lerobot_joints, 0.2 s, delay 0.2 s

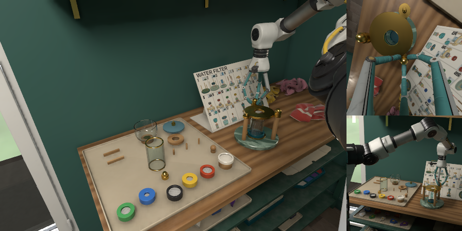R joints 33 124 -85 77 -44 58 166, 126 -795 153, 0 0 -100, 70 -71 0, 21, tips 0 -17 198, 14 8 198, -16 8 199. Torso joints 390. Base. Camera 197 157 575, 28 -84 -47, -96 -29 -6
{"j1.pos": 32.8, "j2.pos": 123.9, "j3.pos": -85.1, "j4.pos": 76.8, "j5.pos": -43.8, "j6.pos": 57.5, "j7.pos": 165.8, "grip.pos": 12, "thumb_x.pos": 0.0, "thumb_y.pos": -17.0, "thumb_z.pos": 198.0, "index_x.pos": 13.7, "index_y.pos": 8.0, "index_z.pos": 198.0, "middle_x.pos": -15.9, "middle_y.pos": 8.5, "middle_z.pos": 199.1, "t1.pos": 389.7, "forward.pos": 0.0, "left.pos": 0.0, "turn_left.pos": 0.0}

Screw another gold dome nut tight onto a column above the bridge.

{"j1.pos": 37.4, "j2.pos": 123.3, "j3.pos": -85.1, "j4.pos": 76.1, "j5.pos": -48.3, "j6.pos": 60.0, "j7.pos": 144.0, "grip.pos": 16, "thumb_x.pos": 0.0, "thumb_y.pos": -19.8, "thumb_z.pos": 198.2, "index_x.pos": 16.3, "index_y.pos": 9.2, "index_z.pos": 198.1, "middle_x.pos": -18.8, "middle_y.pos": 10.2, "middle_z.pos": 199.3, "t1.pos": 388.8, "forward.pos": 0.0, "left.pos": 0.1, "turn_left.pos": 0.0}
